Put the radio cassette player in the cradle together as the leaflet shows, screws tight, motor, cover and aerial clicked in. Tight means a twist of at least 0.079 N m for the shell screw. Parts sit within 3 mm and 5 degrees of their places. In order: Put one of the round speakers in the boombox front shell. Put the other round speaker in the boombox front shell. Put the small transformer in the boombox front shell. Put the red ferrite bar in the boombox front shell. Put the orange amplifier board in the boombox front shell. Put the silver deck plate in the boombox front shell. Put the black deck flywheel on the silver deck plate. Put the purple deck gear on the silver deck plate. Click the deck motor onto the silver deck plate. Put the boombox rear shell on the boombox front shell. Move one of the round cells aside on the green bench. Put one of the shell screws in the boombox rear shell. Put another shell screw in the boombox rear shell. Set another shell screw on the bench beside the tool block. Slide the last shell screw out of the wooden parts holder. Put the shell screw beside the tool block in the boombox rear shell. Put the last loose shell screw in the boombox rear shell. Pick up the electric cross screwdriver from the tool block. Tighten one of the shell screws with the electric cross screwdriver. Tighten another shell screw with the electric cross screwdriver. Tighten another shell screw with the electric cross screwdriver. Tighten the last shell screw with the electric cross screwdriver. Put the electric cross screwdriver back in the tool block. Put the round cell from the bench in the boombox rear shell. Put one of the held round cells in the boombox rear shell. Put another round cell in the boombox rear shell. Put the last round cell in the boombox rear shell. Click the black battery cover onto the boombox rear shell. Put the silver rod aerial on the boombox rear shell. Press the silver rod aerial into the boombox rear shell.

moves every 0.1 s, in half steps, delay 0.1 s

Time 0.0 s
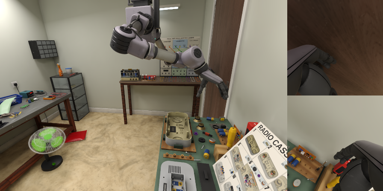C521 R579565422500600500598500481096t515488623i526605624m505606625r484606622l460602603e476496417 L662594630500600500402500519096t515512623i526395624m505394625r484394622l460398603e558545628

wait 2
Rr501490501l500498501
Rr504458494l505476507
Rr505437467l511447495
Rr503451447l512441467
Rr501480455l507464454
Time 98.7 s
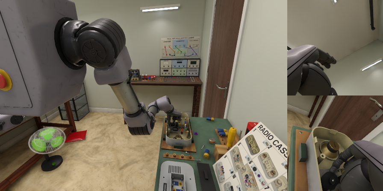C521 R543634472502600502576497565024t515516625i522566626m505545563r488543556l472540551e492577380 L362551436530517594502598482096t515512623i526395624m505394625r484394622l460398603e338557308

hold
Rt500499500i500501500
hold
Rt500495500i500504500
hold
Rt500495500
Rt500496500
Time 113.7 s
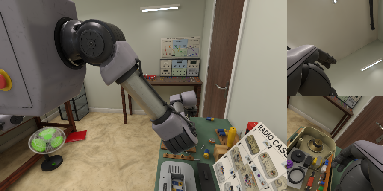C521 R562615448501600505545495589052t515513625i523580626m505579626r489540566l473538559e524568346 L362551436530517594501598482096t515512623i526395624m505394625r484394622l460398603e338557308

R557502465500536500500t500506499i500495499m500496499r500500498l500500498
R554502465499536498500t500500499i500500499m500499500r500499500l500499500
R549504469499536498500t500500501i500502500m500501500r500500501l500500501
R548508470499536498500r500500501l500500501
R551516467499536498500
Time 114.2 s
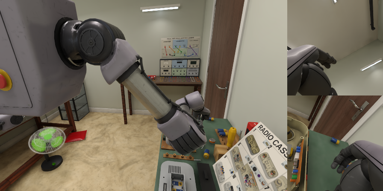C521 R577616439503600504572495569048t515515624i523578625m505578625r489540566l473537559e528565343 L362551436530517594502598482096t515512623i526395624m505394625r484394622l460398603e338557308

R557524465499536498500
R554532468500536500500t500500499
R548536470500534500500
R535530477499528498500
R528526483499522498500
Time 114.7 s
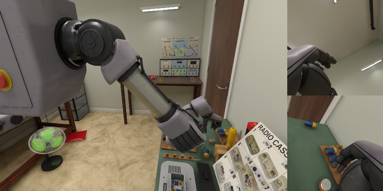C521 R589622431504600503589495545048t515516624i523578625m505578625r489540566l473538560e527565346 L362551436530517594502598482096t515512623i526395624m505394625r484394622l460398603e338557308

R518518491499516498500
R512510493500510500500
R505504496
hold
hold
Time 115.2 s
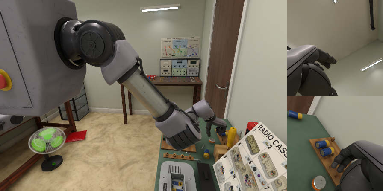C521 R594627428504600502594495533048t515515624i523578625m505578625r489540566l473538560e526566349 L362551436530517594502598482096t515512623i526395624m505394625r484394622l460398603e338557308

hold
R501510504
R500522510
R500532513
R501538514499502498500
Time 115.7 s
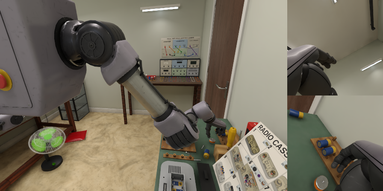C521 R594631429504600502594495533048t515515624i523578625m505578625r489540566l473538560e524568353 L362551436530517594502598482096t515512623i526395624m505394625r484394622l460398603e338557308

R500540510
R499536506
R500528500
R499518498
R500510500
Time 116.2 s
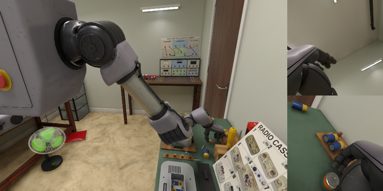C521 R594639431505600501594495532048t515515624i523578625m505579625r489540566l473538560e520570359 L362551436530517594502598482096t515512623i526395624m505394625r484394622l460398603e338557308

hold
hold
Rt500502500i500499500m500498500
Rt500505500i500495500m500495500
Rm500495500
Rt500504500i500496500m500495500
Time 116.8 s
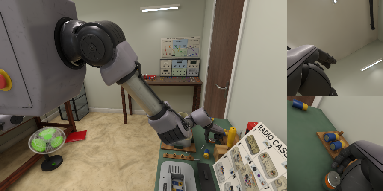C521 R594639431505600501594495532044t515517624i523577625m505576625r489540566l473538560e520570360 L362551436530517594502598482096t515512623i526395624m505394625r484394622l460398603e338557308

Rt500503500i500496500m500495500
Rt500503500i500496500m500495500
Rt500503500i500496500m500495500
Rt500503500i500496500m500495500
Rt500503500i500496500m500495500
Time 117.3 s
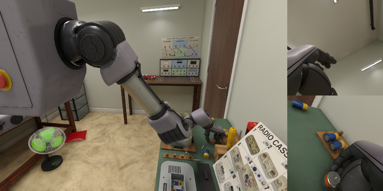C521 R594639431505600501594495532031t515523624i522569625m505568625r489540566l473538560e520570359 L362551436530517594502598482096t515512623i526395624m505394625r484394622l460398603e338557308

Rt500504500i500496500m500499500
Rt500499500i500496500
Rt500501500i500501500m500498499
Rt501511498i500496499m500493498r500500499l500500499
Rt502523494i499491497m500489496r500500497l500500497
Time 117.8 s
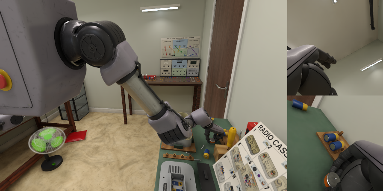C521 R594639431505600501594495532028t515523624i522566625m505566625r489540566l473538559e520570359 L362551436530517594502598482096t515512623i526395624m505394625r484394622l460398603e338557308

Rt502529490i499487496m500486494
Rm500486494r500500497l500500497
Ri499486496m500485494r500500497
Rr500500497l500500498
Rr500500497l500500498
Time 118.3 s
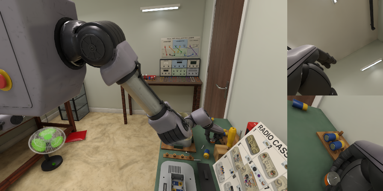C521 R594639431505600501594495532024t515526624i522565625m505565625r489540561l473538555e520570359 L362551436530517594502598482096t515512623i526395624m505394625r484394622l460398603e338557308

R500498500
R498486501t503527491r500501497l500501498
R494468502
R482442509
R468424518r500501499l500501499
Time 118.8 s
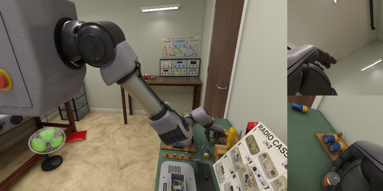C521 R593635431505600501594495532024t515526624i522565625m505565625r488541557l473538553e521569356 L362551436530517594502598482096t515512623i526395624m505394625r484394622l460398603e338557308

R457412524
R450406527
R438416534r500501499l500501499
R423432541
R410460548
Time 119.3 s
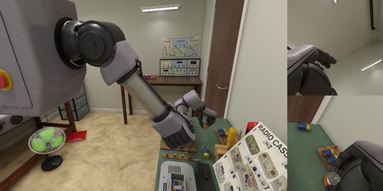C521 R580613438506600501594494532024t515526624i522565625m505565625r488543556l472540551e521570354 L362551436530517594502598482096t515512623i526395624m505394625r484394622l460398603e338557308

R405484550
R403510551
R407528551
R418548545
R429562539
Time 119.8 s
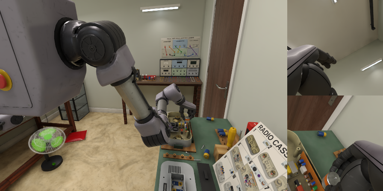C521 R558612450505600501594495532024t515526624i522565625m505565625r488543556l472540551e504577365 L362551436530516594502598482096t515512623i526395624m505394625r484394622l460398603e338557308

R442564530
R459552520
R479538512
R495526504
hold
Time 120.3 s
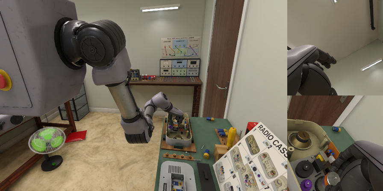C521 R544627457505600501594495532024t515526624i522565625m505565625r488543556l472540551e490580372 L362551436530517594502598482096t515512623i526395624m505394625r484394622l460398603e338557308

hold
R500500500
hold
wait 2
R500506500
R500514500
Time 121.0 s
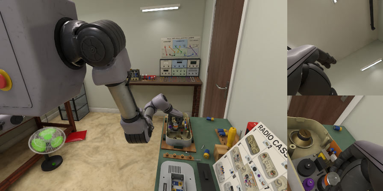C521 R545628457505600501594495533024t515526624i522565625m505565625r488543556l472540551e490580372 L362551436530517594502598482096t515512623i526395624m505394625r484394622l460398603e338557308

R500518500
R501514502
R500508500
hold
R500500500
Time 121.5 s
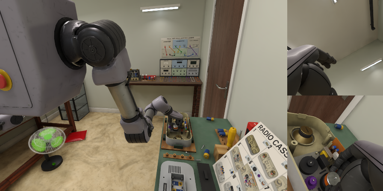C521 R545631457505600501594495533024t515526624i522565625m505565625r488543556l472540551e489580372 L362551436530517594502598482096t515512623i526395624m505394625r484394622l460398603e338557308

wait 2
R500504500t504532488i499484494m500482492
R500510500t505540482i498479492m500478490
R500512500t505541481m500478489
R499516498
R498520497t506542480
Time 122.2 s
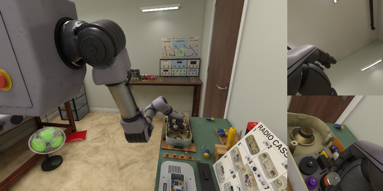C521 R545632458505600501594494532023t515526624i522564625m505564625r488543556l472540551e489580373 L362551436530517594502598482096t515512623i526395624m505394625r484394622l460398603e338557308

R498524497
R498528497t506542480
R498530497
R498532497
hold
R496532495
hold
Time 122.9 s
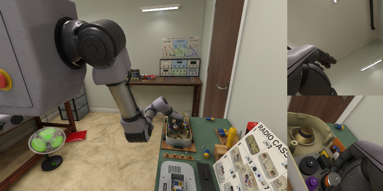C521 R545632458505600502594494532023t514525624i522562624m505563624r488543556l472540551e489580373 L362551436530517594502598482096t515512623i526395624m505394625r484394622l460398603e338557308

hold
R496524495
R496516495
R496510495
R496502495500498500500
R496498498
R496494498
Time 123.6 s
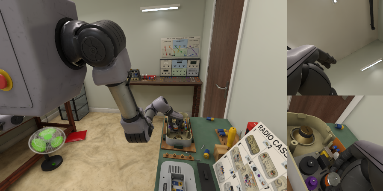C521 R545632458505600502594495533023t514526624i522563625m505563625r488543556l472540551e490580372 L362551436530516594502598482096t515512623i526395624m505394625r484394622l460398603e338557308

R499490498
R500492500
hold
hold
hold
